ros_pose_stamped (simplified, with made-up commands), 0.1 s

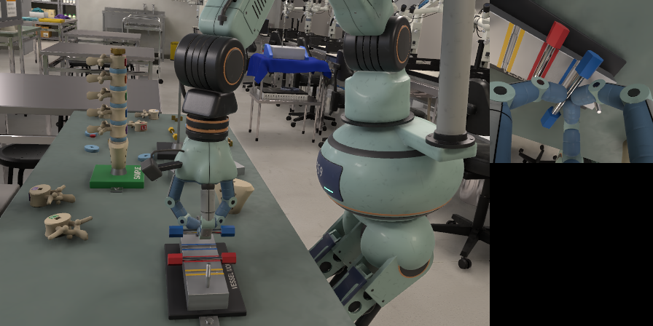R 389 360 55, 0 0 -100, -1 -100 0, 4, tips 0 -14 132, 7 5 133, -7 4 133. Base. Camera 482 1003 378, -22 -93 -31, -98 20 8
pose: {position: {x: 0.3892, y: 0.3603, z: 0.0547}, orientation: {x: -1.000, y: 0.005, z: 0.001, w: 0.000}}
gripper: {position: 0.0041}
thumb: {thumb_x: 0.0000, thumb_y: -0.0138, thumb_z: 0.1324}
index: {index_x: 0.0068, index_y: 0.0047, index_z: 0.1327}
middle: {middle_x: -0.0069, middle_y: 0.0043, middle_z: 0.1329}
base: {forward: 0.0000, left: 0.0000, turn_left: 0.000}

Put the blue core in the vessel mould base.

pose: {position: {x: 0.3905, y: 0.3587, z: 0.0494}, orientation: {x: -1.000, y: 0.005, z: 0.001, w: 0.000}}
gripper: {position: 0.0000}
thumb: {thumb_x: 0.0000, thumb_y: -0.0103, thumb_z: 0.1307}
index: {index_x: 0.0029, index_y: 0.0016, index_z: 0.1297}
middle: {middle_x: -0.0020, middle_y: 0.0011, middle_z: 0.1293}
base: {forward: -0.0001, left: -0.0001, turn_left: 0.000}
